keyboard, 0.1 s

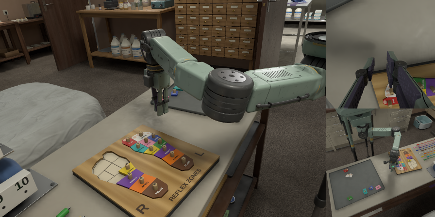R -43 425 795, 0 100 -1, 62 0 -79, 24. Base. Camera 503, -3 47 88, 100 7 0

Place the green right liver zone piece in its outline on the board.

> d9 w26
